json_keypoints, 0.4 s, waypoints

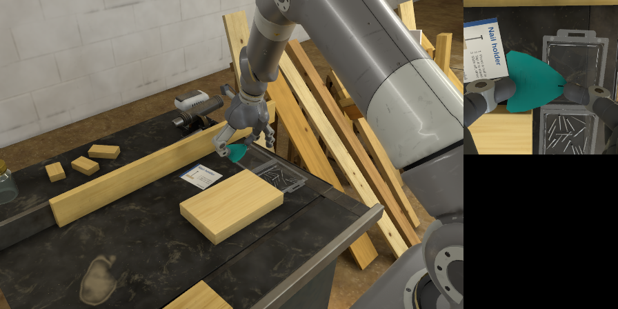R 721 -245 74, 29 -2 -96, -7 -100 0, 54, tips 0 -41 165, 30 95 176, 0 36 164, -30 95 176. Camera 33 389 676, 62 -55 -56, -67 -74 -1
{"arm": {"points": [685.6, -242.6, 188.5, 723.2, -208.1, 73.8, 718.2, -281.9, 73.8], "thumb": [0.0, -41.0, 164.9], "index": [30.3, 94.6, 176.4], "middle": [0.0, 36.3, 164.3], "ring": [-30.3, 95.3, 176.0]}}

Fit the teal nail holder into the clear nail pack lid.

{"arm": {"points": [684.8, -298.8, 165.3, 722.3, -271.7, 50.7, 718.9, -330.7, 50.8], "thumb": [0.0, -28.0, 160.0], "index": [30.3, 94.6, 176.5], "middle": [0.0, 20.2, 158.3], "ring": [-30.3, 95.8, 175.7]}}
